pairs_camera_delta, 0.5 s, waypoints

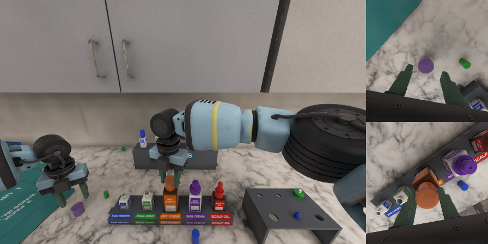R -43 197 410, 1 94 34, 93 12 -35, 40. L -383 272 432, 0 94 35, 87 -17 46, 53. Base. Camera 471, 0 -94 -34

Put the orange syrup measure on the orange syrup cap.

R: position x=+0 y=+9 z=+4 rotation rx=-0.1 ry=-0.7 rz=+0.4 grip=-39 | L: position x=+0 y=+0 z=+0 | base forward=+0 left=+0 turn_left=+0.0
